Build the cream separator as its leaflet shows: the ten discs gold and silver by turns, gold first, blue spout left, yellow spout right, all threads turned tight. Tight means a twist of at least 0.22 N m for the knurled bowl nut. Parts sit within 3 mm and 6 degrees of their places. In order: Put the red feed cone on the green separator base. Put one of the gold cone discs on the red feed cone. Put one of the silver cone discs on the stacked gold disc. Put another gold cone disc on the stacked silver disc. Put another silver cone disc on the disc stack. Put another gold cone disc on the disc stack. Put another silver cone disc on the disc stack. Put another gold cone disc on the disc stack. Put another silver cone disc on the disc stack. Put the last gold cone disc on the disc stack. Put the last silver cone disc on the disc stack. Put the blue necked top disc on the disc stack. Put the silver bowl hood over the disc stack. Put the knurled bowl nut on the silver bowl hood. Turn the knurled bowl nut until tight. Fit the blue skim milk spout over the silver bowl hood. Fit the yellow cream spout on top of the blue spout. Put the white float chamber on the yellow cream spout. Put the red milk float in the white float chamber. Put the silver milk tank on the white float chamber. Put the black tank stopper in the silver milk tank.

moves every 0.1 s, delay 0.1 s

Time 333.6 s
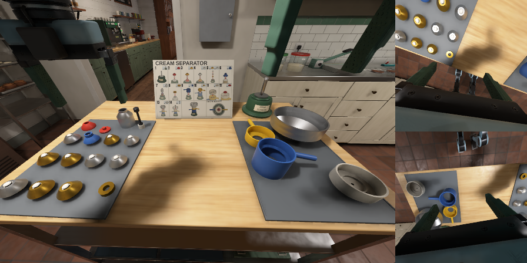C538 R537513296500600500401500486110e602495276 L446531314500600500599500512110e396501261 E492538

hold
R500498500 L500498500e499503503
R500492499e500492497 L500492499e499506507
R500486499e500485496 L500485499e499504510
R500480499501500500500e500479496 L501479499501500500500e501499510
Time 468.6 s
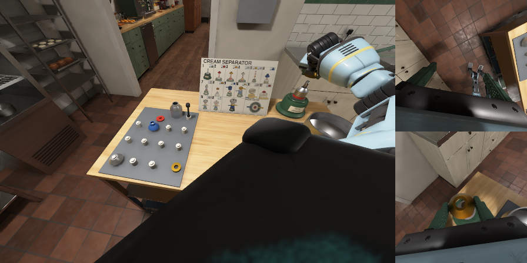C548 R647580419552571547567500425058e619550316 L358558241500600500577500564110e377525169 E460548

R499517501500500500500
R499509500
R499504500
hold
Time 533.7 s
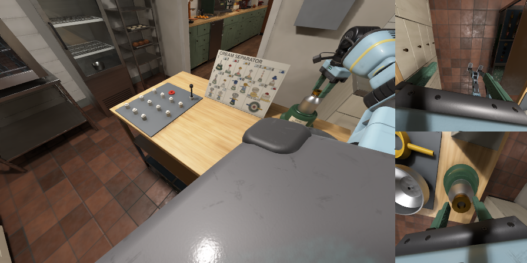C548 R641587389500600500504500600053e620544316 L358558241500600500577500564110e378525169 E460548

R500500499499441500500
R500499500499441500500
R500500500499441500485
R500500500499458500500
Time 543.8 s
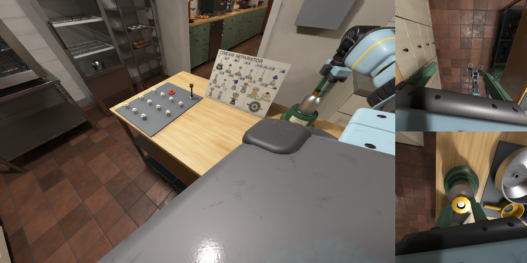C548 R642587389500600500453500412041e620543315 L358557240500600500577500564110e378524169 E460548

R500500500501559499500
R500500500501558499500
R500500500501549499500
R500500500501528500500
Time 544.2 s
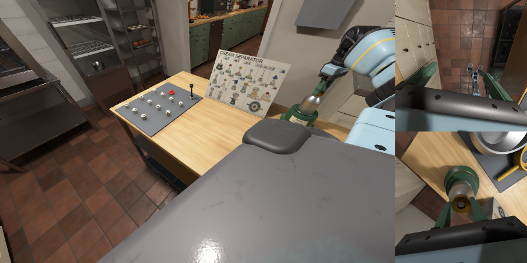C548 R642587389500600500405500469041e620543315 L358557240500600500577500564110e378524169 E460548

R500500500500509500500
hold
hold
R500500500500500500512
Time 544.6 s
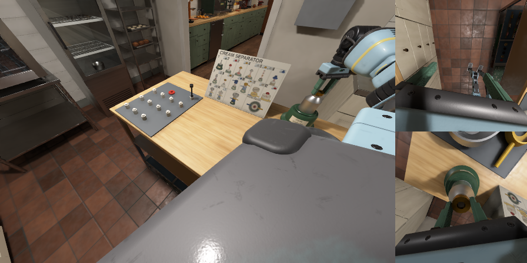C548 R642587389500600500400500493041e620543315 L358557240500600500577500564110e378524169 E460548

hold
hold
hold
R500500500500493500500
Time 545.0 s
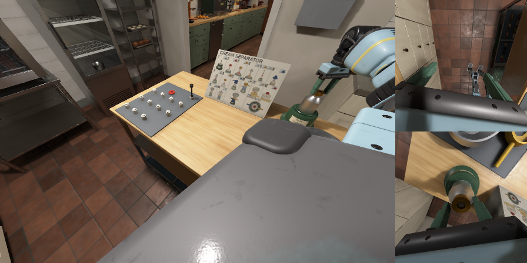C548 R642587389500600500400500493053e620543315 L358557240500600500577500564110e378524169 E460548

R500500500500471500500
R500500500499450500500
R500500500499442500500
R500500500499442500500e501504500
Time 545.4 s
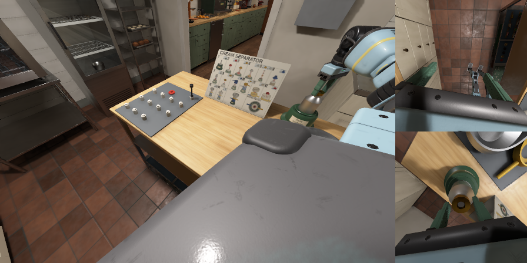C548 R642587389500600500411500454053e620542315 L358557240500600500577500564110e378524169 E460548

R501500500499441500500
R500500501499441501500
R500501500499441500500
R500500500499441500500
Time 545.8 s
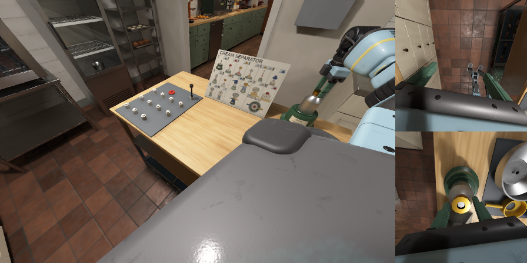C548 R642587389500600500489500401053e620543315 L358557240500600500577500564110e378524169 E460548

R500499500499441500500
R500500500499441500500
R500500500499441501500
R500500500499441501500
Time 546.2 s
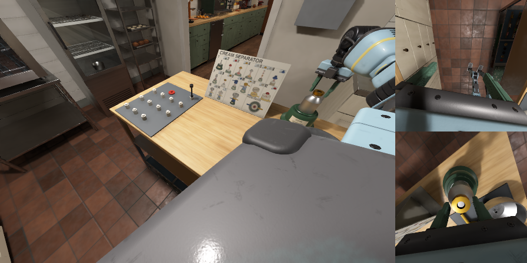C548 R642587389500600500562500422053e620542315 L358557240500600500577500564110e378524169 E460548

R500500501499441500500
R500500501499441500500e499502500
R500500500499441500500
R500500500499441501500
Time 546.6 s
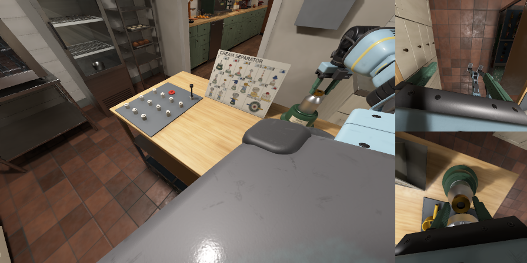C548 R642587389500600500600500498053e620542315 L358557240500600500577500564110e378524169 E460548

R500499500499441501500
R500500500499441500500
R500500500499442500500e501502499
R500500500499442501500
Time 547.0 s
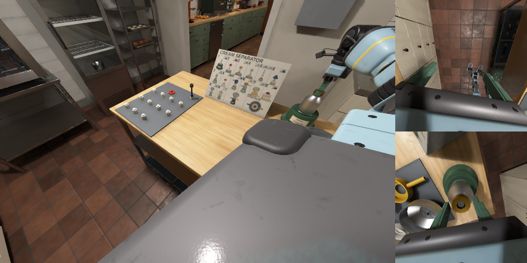C548 R642587389500600500564500577053e620541315 L359557240500600500577500564110e378524169 E460548

R499500500499441501500
R500501500499440500500
R500500500499441500500
R500500500499441500500
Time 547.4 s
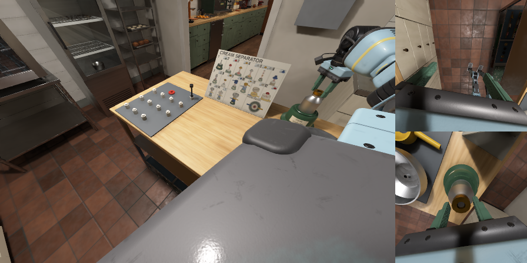C548 R642587389500600500482500598053e620542315 L358557240500600500577500564110e378524169 E460548

R500500500499441500500
R500500500499449500485e500502501
R500500499499471500500
hold
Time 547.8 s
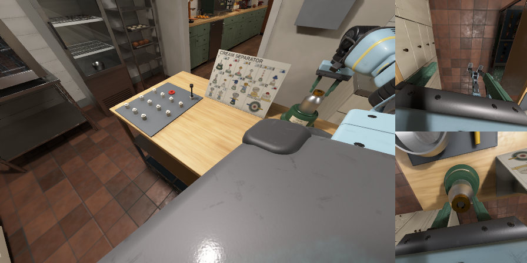C548 R642587389500600500414500552043e620542315 L358557240500600500577500564110e378524169 E460548

R500500500500499500500
R500500500500507500500
R500500500500529500496
R500500500501550500500
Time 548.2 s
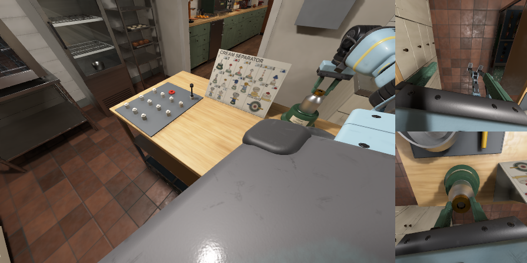C548 R642587388500600500412500548041e620542315 L359557240500600500577500564110e378524169 E460548

R500500500501559500500
R500500501501560500500
R500500501501559499500
R501500500501559499500e501503499
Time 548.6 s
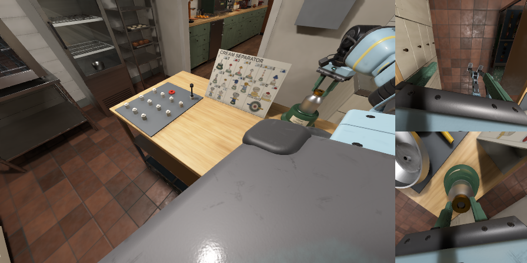C548 R642587388500600499474501597041e620541315 L359557240500600500577500564110e378524169 E460548

R501500500502559499500
R501500500502559500500
R501500500501560499500
R501500500501560499500
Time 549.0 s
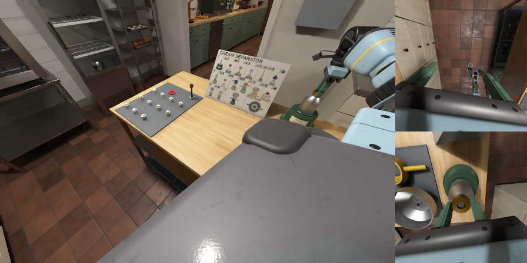C548 R642587389500600500558500581041e620542315 L358557240500600500577500564110e378524169 E460548

R501500500501559499500
R501500500501559499500
R501500500501559499500e500502499
R501500500501559499500
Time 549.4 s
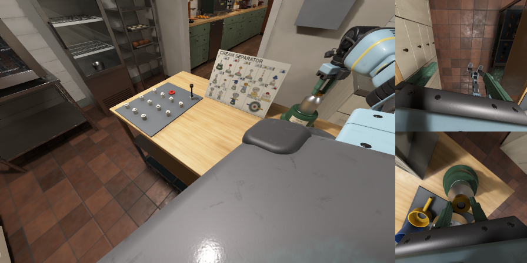C548 R642587389499600500600501505041e620542316 L358557240500600500577500564110e378524169 E460548

R500500500501560499500
R500500499501560499500
R500500499501559499500
R500500499501559500500
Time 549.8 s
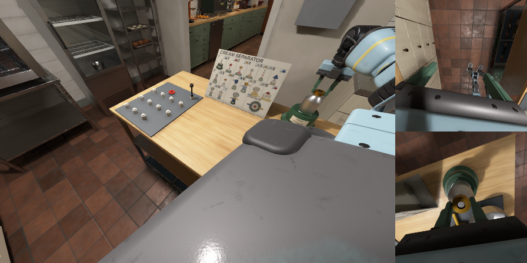C548 R642587389500600500567500426041e620542315 L359557240500600500577500564110e378524169 E460548

R500500500501559500500e500503501
R500500500501559500500
R500500500501560500500
R500500500501560500500
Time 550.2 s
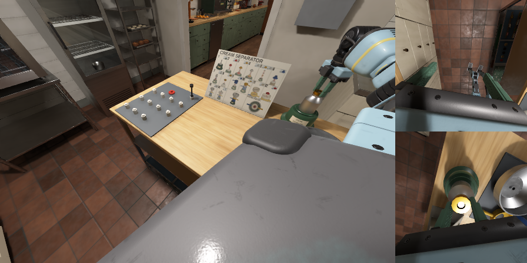C548 R642587389500600500485500401041e620543315 L358557240500600500577500564110e378524169 E460548

R500500500501559499500
R500500500501559499500
R500500500501558499500e501504499
R500500500501550499500
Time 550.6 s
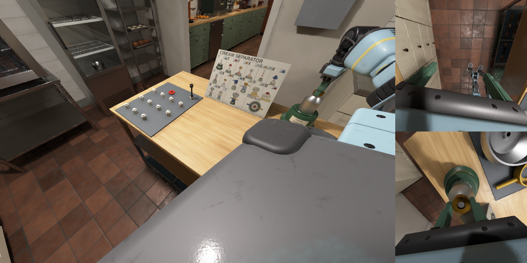C548 R642587389500600499414500449041e620542315 L358557240500600500577500564110e378524169 E460548

R500500500501528500500
hold
hold
hold
